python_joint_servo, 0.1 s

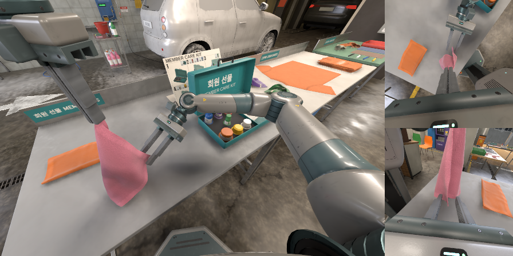R joints 81 23 -89 105 -44 53 -68, 410 128 943, -57 68 -47, 77 64 0, 42. L joints 123 41 -75 124 132 -103 -112, 373 173 1172, 0 0 -100, -41 -91 0, 2. Torso joints 622. Base. Head -7 45. Camera 136 -9 1349, 70 -9 -71, -12 -99 0
right.servo_j([1.416, 0.400, -1.557, 1.829, -0.770, 0.932, -1.184])
right.gripper.move(0.042)
left.servo_j([2.151, 0.713, -1.314, 2.164, 2.310, -1.803, -1.963])
left.gripper.move(0.002)
torso.move(0.622)
base.move(0.000, 0.000, 0.000)
head.move(-0.120, 0.781)

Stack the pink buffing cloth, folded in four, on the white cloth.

right.servo_j([1.416, 0.400, -1.556, 1.829, -0.769, 0.933, -1.184])
right.gripper.move(0.037)
left.servo_j([2.150, 0.713, -1.313, 2.164, 2.310, -1.803, -1.964])
left.gripper.move(0.003)
